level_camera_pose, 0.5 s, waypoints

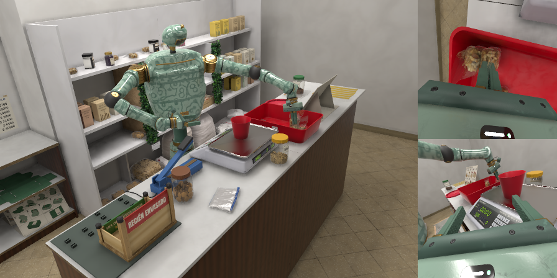R -116 735 1755, 96 4 29, 29 -1 -96, 100. L 485 825 1846, 12 95 -28, -74 27 61, 2. Base. Camera 942, -2 44 90, 100 5 0
R471684689596504529529499404100 L621706711512595472426527561002 B500500500

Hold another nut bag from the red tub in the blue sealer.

L619697713510596474425525561000
